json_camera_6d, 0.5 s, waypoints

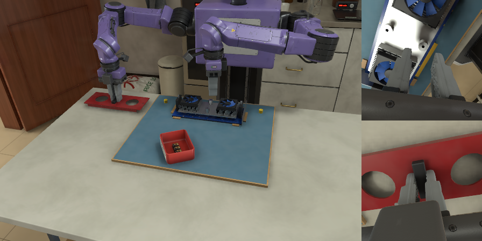R -253 -91 1228, 5 84 54, -95 -12 28, 15. L 114 -110 1116, 4 84 54, 2 -54 84, 30. Base. Camera 610, -5 -84 -54
{"right": {"position": [-0.253, -0.091, 1.228], "rotation": [-0.299, 0.533, -0.791, -0.953, -0.122, 0.278], "gripper": 0.015}, "left": {"position": [0.114, -0.110, 1.116], "rotation": [-0.999, 0.024, 0.041, 0.022, -0.543, 0.840], "gripper": 0.030}, "base": [0.000, 0.000, 0.000]}

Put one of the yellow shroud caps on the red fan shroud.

{"right": {"position": [-0.175, -0.135, 1.169], "rotation": [-0.299, 0.534, -0.791, -0.953, -0.123, 0.277], "gripper": 0.000}, "left": {"position": [0.169, -0.118, 1.095], "rotation": [-0.611, 0.450, -0.651, -0.790, -0.301, 0.534], "gripper": 0.030}, "base": [0.000, 0.000, 0.000]}
